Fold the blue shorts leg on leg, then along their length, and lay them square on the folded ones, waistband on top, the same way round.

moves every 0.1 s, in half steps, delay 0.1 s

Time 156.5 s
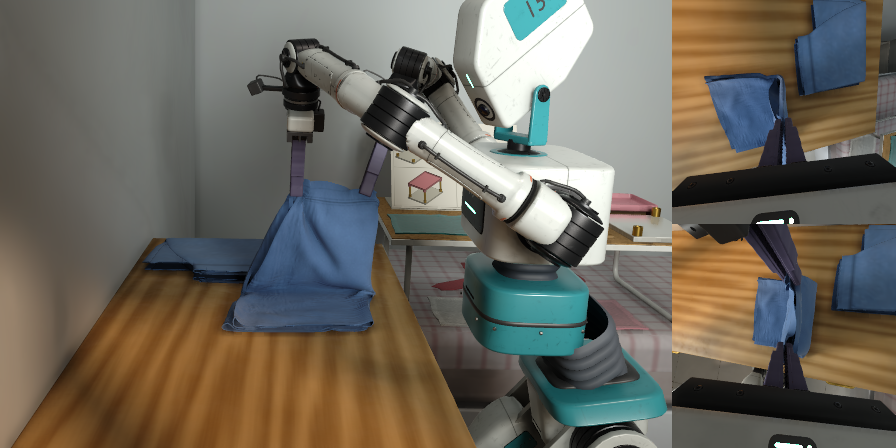C513 R517570644470593478493521598004e557517731 L484570642497597524494476597006e524525564

R500500502
hold
hold
hold
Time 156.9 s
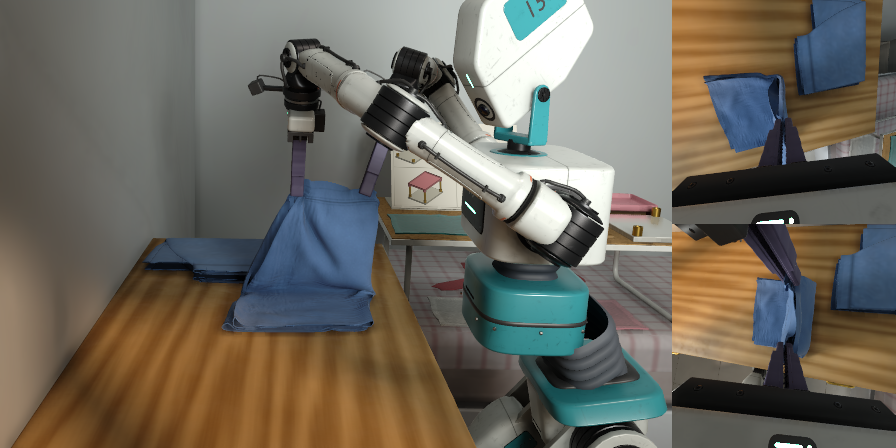C513 R517570645470593478494521598004e557518731 L484570642497597524494476597006e524525565

hold
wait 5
Re478518502
Re462532504
Re458536502
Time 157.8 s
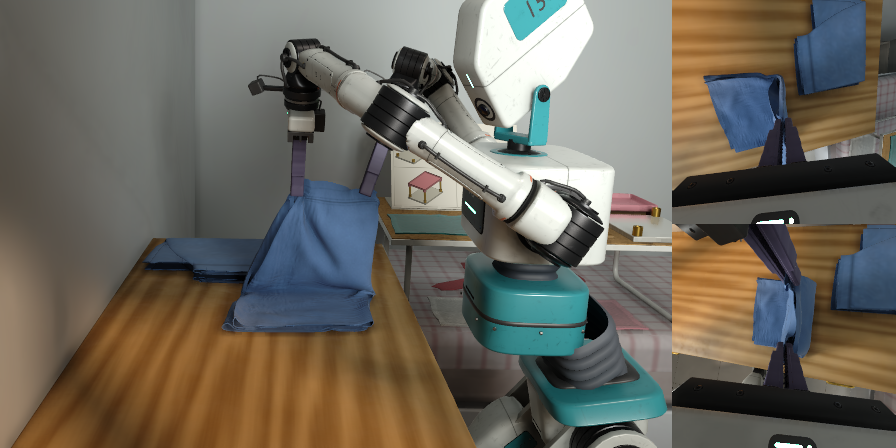C513 R517570644470593478494521598004e553521732 L484570642497597524494476597006e524525564

Re460536500
Re459536496
Re461534494
Re461534492
